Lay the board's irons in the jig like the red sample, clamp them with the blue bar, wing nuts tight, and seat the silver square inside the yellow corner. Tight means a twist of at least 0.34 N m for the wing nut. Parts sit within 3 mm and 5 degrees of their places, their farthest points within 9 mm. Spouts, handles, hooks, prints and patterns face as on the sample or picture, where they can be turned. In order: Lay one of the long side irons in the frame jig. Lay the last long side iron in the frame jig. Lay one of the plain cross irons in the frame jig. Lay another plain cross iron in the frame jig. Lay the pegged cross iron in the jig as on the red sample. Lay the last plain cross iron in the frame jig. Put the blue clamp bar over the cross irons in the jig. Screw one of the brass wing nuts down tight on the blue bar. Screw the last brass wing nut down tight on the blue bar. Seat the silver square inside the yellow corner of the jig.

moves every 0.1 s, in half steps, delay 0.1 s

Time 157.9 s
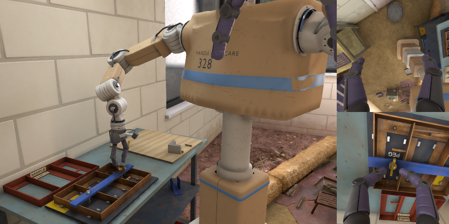C514 R449613490500600500474500404027t500478646i500522647e448514537 L529500324500600500436500577126t500575646i500426647e574435357

R502496500500392500500
R502496502500390500500
R502496502500390502500
R502498502500388502500
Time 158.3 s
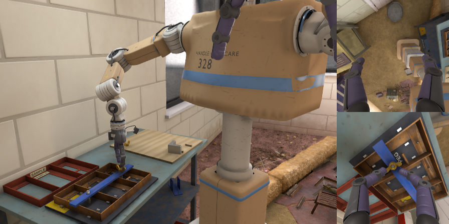C514 R449613491500600500554500416027t500478646i500522647e447512536 L529500324500600500436500577126t500575646i500426647e574435357

R502498500500390500500
R504498499500388500500
R504496499500388500500e493492487
R502496500500390500500
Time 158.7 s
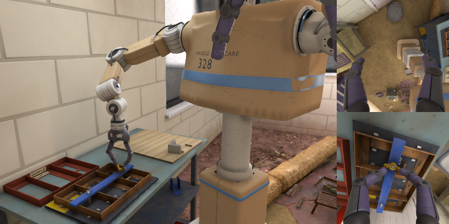C514 R449613491500600500599500483027t500478646i500522647e446512535 L529500324500600500436500577126t500575646i500426647e574435357

R502496500500388502500
R502498500500398502500
R502498502500434500500
hold
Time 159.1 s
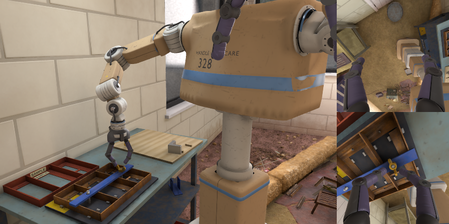C514 R449613490500600500582500557027t500478646i500522647e445510534 L529500324500600500436500577126t500575646i500426647e574435357

hold
hold
R502512500500514500500t500503499i500495499
R502526500500526500500t500512496i500482494
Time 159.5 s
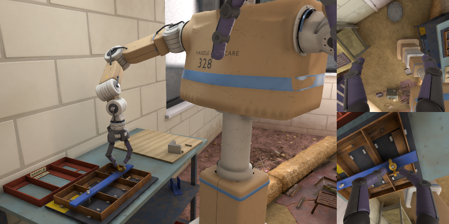C514 R449613491500600500581500559027t500478646i500522647e445510534 L529500324500600500436500577126t500575646i500426647e574435357

R502522500500532502500t500505499i500492498
R504514499500538502500t500513495i500481492
R504506499500564500500t500495502i500509503
R502500502500592500500i500510504e500504498
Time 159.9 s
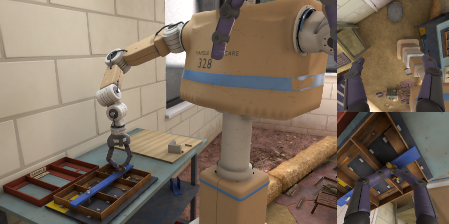C514 R449618490500600500594500533000t500489642i500506641e446513533 L529500324500600500436500577126t500575646i500426647e574435357

R502498502500594500500t500490504i500514505
R504498499500584500500t500493503i500515506
R505500497500580500500i500516506
R505500497500578500500t500499500i500518506
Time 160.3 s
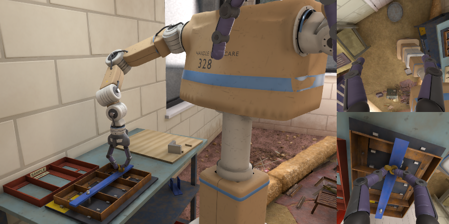C514 R449618491500600500594500467014t500479647i500510643e446514534 L529500325500600500436500577126t500575646i500426647e574435357

R505500497500578500500t500501499i500520506
R505500495498578500500t500502499i500521506
R505500495498578500500i500523507
R505500493500578500500i500524507
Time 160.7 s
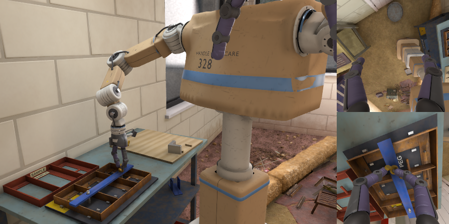C514 R449618491500600500559500420014t500480646i500511643e447515535 L529500325500600500436500577126t500575646i500426647e574435357

R502500491500578500500i500526507
R502502491498578500500i500527506e499502494
R500502492498578500500i500529506e499502494
R498502492498578502500i500530506
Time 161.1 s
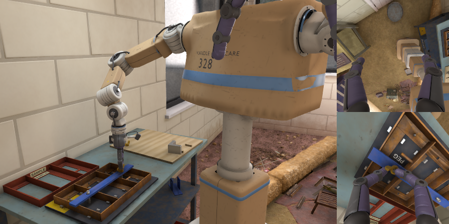C514 R450618492501600500506500400015t500480646i500512644e448516535 L529500325500600500436500577126t500575646i500426647e574435357

R498502490498580502500i500531506
R496502491500578500500i500532506
R494502493500580500500i500534506
R492502493498578502500t500501500i500535506
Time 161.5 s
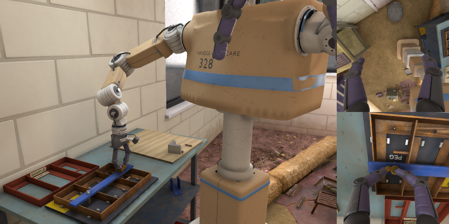C514 R450618491501600501450501414017t500480646i500513644e449517535 L529500324500600500436500577126t500575646i500426647e574435357

R493502495498560502500i500536506
R500498502500484500500i500537506
Ri500538506
Ri500536504
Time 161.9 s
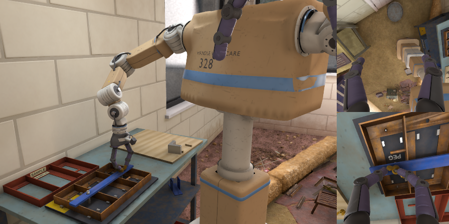C514 R451617491501600500438501422031t500481646i500528649e449518536 L529500324500600500436500577126t500575646i500426647e573436357

Ri500492499
Ri500475497
Ri500473496
hold
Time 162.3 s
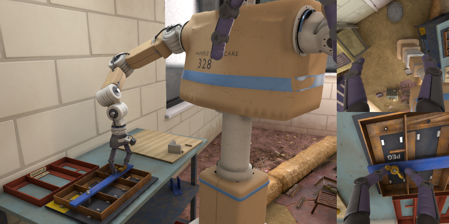C514 R450618491501600500438501422033t500481646i500530649e449518536 L529500324500600500436500577126t500575646i500426647e574435357

R500498498i500493498
R495500495i500497499
R495500495
hold
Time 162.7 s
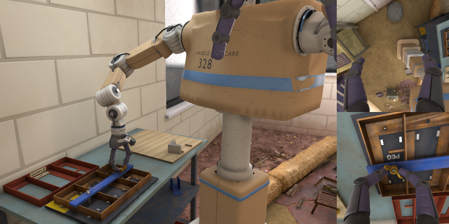C514 R449618491501600501438501422023t500481646i500520647e449518536 L529500324500600500436500577126t500575646i500426647e574435357

hold
R502496500500502500500
R502498500500512500500t500499500
R502498500500522500500
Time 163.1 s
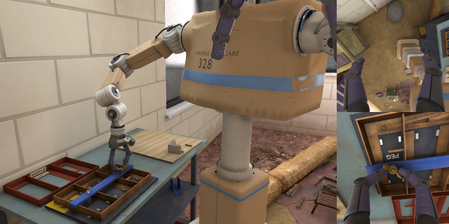C514 R449618490501600501437501423023t500480646i500520646e449518535 L529500324500600500436500577126t500575646i500426647e574435357

R502498500500528500500
R504498499500528502500
R504496499500528502500t500502499i500499500
R504496499500528500500
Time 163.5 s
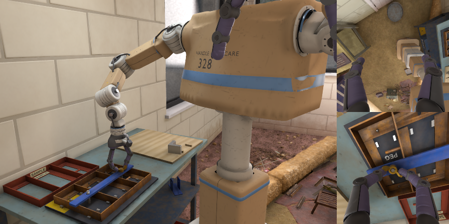C514 R449618490501600501423501436026t500479646i500521647e449519536 L529500324500600500436500577126t500575646i500426647e574435357

R502498500500494500500t500507498i500490497
Rt500511496i500484494
Rt500513495i500481493
hold
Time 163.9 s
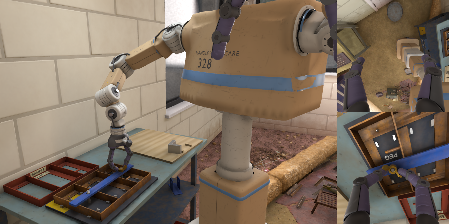C514 R449619490501600501424501435022t500480646i500519646e449519536 L529500324500600500436500577126t500575646i500426647e574435357

hold
R504494499500486500500t500511496i500484494
R504490499500472500500t500506498i500490497
R502482500500470500500t500499500i500501500
R502474502500474500500t500494501i500508501
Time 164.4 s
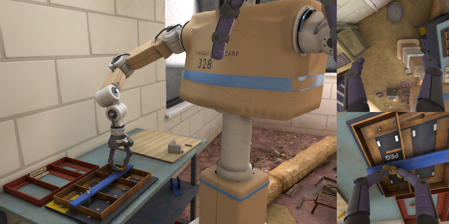C514 R449618490501600501432501427017t500482645i500516645e449519535 L529500324500600500436500577126t500575646i500426647e574435357

R501468506500482502500t500493501i500510501
R498464509499490506500
R488464519500488510500t500498500i500503500
R482470529503484514500t500505500i500496500
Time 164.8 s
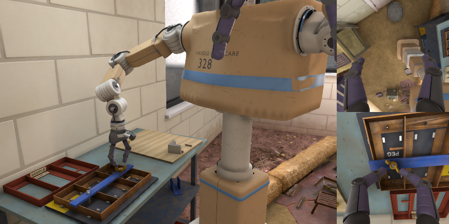C514 R449612491499600500443500418031t500476646i500523646e449515538 L529500324500600500436500577126t500575646i500426647e574435357

R478478540506478519500i500496500
R473486547509474521500t500505500i500496500
R474492549512472518500t500505500i500496500
R473494553518470517500t500504500i500496500
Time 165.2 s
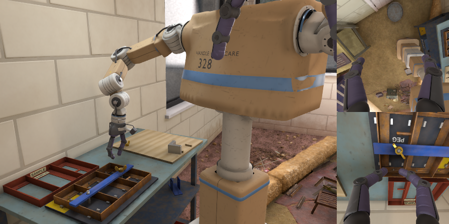C514 R443608499486599503457496410024t500480646i500521646e451510544 L529500324500600500436500577126t500575646i500426647e574435357

R474496553519470512500i500496500
R477498554521470510500t500504499i500495499
R479498554522472506500t500512495i500484494
R483498555525472501500t500503499i500496499
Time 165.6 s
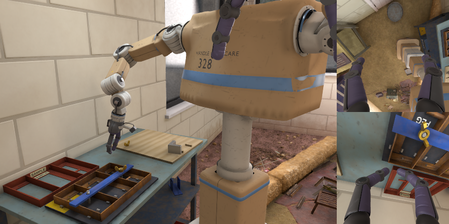C514 R436607511475596512479506402015t500485646i500516646e452508548 L529500324500600500436500577126t500575646i500426647e574435357

R485496554524472497500t500496502i500503502
R485496554523474495500t500493503
R487498554523474493500
R489498555524472489500
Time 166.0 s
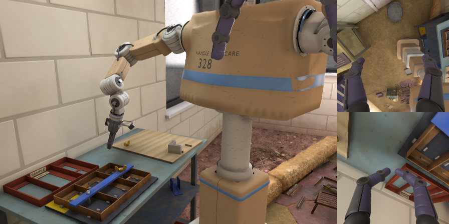C514 R432607524473593523500524403011t500486646i500513646e453506550 L529500324500600500436500577126t500575646i500426647e574435357

R494496557523472485500
R495496554521474485500
R497498554519476484500
R500498555518476480500
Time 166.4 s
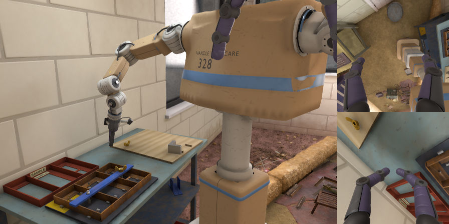C514 R429607536476591533523539411013t500485646i500515647e454505551 L529500324500600500436500577126t500575646i500426647e574435357

R502496557515476476500
R504496554513476477500
R508496556513476475500
R509496553511476473500
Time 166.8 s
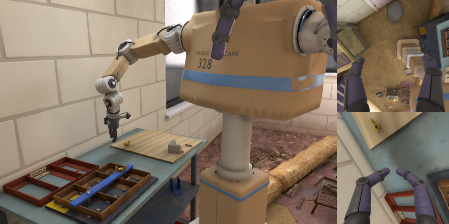C514 R429607549484590540546543422013t500485646i500515647e455503553 L529500324500600500436500577126t500575646i500426647e574435357

R510496555506478472500
R512496557504478471500
R516498554502478471500
R517498552500478471500
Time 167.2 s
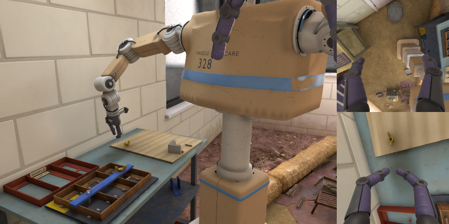C514 R431607561497590544567535434013t500485646i500515647e456501555 L529500324500600500436500577126t500575646i500426647e574435357

R518498553498478470500
R520500553495478468500
R519506549492480473500
R520516547491482475500
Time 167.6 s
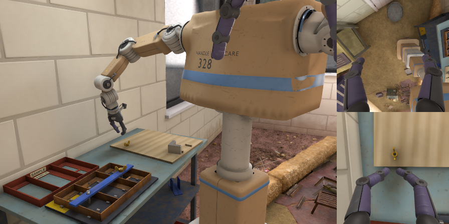C514 R434608573510590543583516446013t500485646i500515647e457501555 L529500325500600500436500577126t500575646i500426647e574435357

R516528535492488481500
R511538522495492487500
R508532509
R504522501500498500500
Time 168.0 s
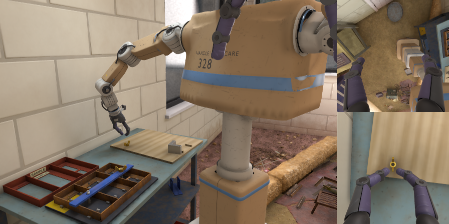C514 R437614581520590539589500454013t500485646i500515647e456507552 L529500325500600500436500577126t500575646i500426647e574435357

R504510499
hold
hold
hold
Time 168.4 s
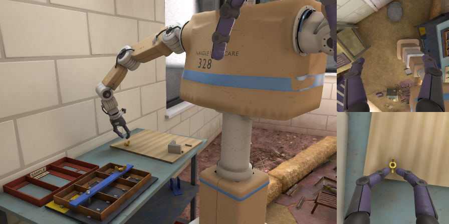C514 R438618581520590539589500455013t500485646i500515647e455510551 L529500324500600500436500577126t500575646i500426647e574435357

R502512500
R502528500e490528473
R504536499
R502534498t500505500i500495500
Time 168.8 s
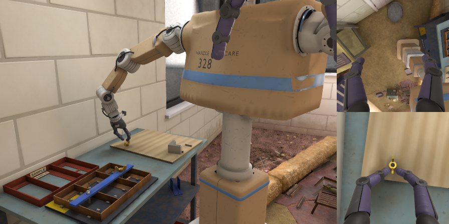C514 R438622581520590539589500455013t500485646i500515647e455513548 L529500325500600500436500577126t500575646i500426647e574435357

R504524499
R504514499t500505500i500494500
R504508499t500505500i500494500
Rt500505500i500494500
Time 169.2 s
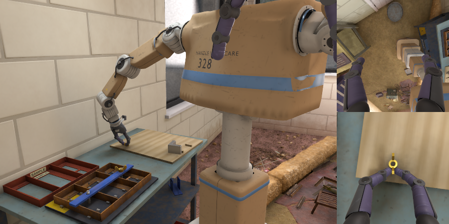C514 R438628581520590539589500455003t500490646i500510647e455519544 L529500324500600500436500577126t500575646i500426647e574435357

Rt500506497i500491496
Rt500517490i500474484
Rt500527482i500460470
Rt500529480i500459467
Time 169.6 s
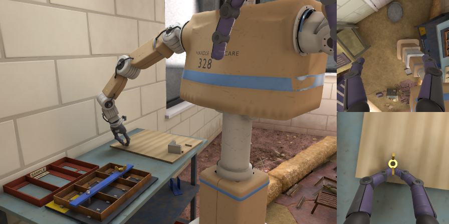C514 R438628581520590539589500455000t500492646i500508646e455520544 L529500325500600500436500577126t500575646i500426647e574435357

Rt500529480i500458467
Rt500529481
hold
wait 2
R504478499
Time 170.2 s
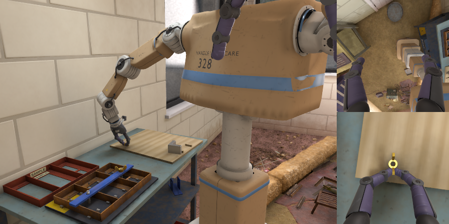C514 R438628581520590539589500455000t500493645i500508646e455520544 L529500324500600500436500577126t500575646i500426647e574435357

R503460497
R504442499
R501428494500498500500
R491424469500488498500
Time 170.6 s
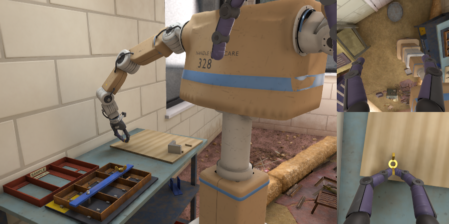C514 R438621581519590539589501455000t500493645i500508646e455512549 L529500325500600500436500577126t500575646i500426647e574435357

R479430441500478498500
R473454420500470500500
R469476404500464500500
R470490400500462498500
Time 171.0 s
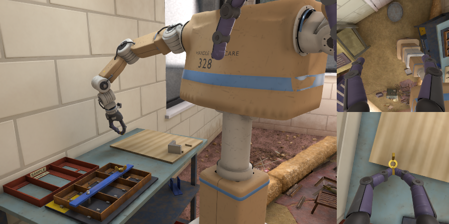C514 R433608569513590542595500469000t500493645i500508646e455502553 L529500325500600500436500577126t500575646i500426647e574435357

R472496400500462500500
R476498399500462500500
R481498400500464500500
R485498401500464500500
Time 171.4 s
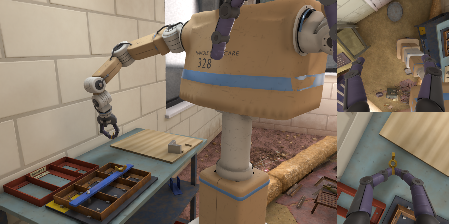C514 R426607548501590544600500497000t500493645i500508646e450506545 L529500324500600500436500577126t500575646i500426647e574435357

R489498402500464500500e472516438
R493496399500462500500e468506429
R493496399500462500500e469498423
R497496400500462500500e472494418
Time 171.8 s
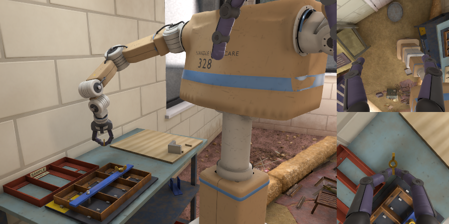C514 R423607525489590542597500525000t500493645i500508646e444509533 L529500324500600500436500577126t500575646i500426647e574435357

R501496402500464500500e475490413
R504496405500464502500e482492414
R506496403500462502500e490500416
R511496399500462500500e495496411
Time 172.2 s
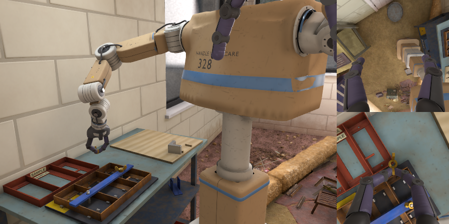C514 R422607504477590538586500551000t500493645i500508646e439507515 L529500324500600500436500577126t500575646i500426647e574435357

R514496401500464500500e500496414
R516496402500464500500e506502423
R518498404500464500500
R522498403498464500500t500528482
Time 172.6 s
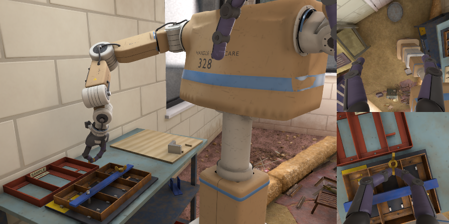C514 R424607481468590530568500574000t500493645i500508646e439507497 L529500324500600500436500577126t500575646i500426647e575435357

R526498400498462500500
R527500408500464500500
R529504414500466500500
R524514431498474500500
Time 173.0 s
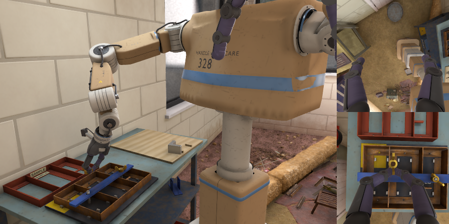C514 R429607460461590520545500589000t500493645i500508646e443509482 L529500324500600500436500577126t500575646i500426647e575435357

R518524451498482500500
R511524475500490500500
R505520493
R502510500498498500500
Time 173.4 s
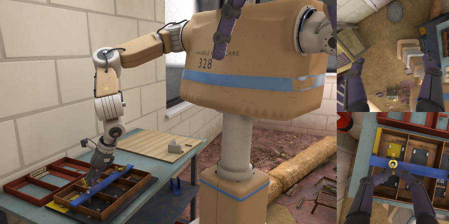C514 R432612448458590514531499595000t500493645i500508646e448512474 L529500324500600500436500577126t500575646i500426647e575435357

hold
hold
hold
hold
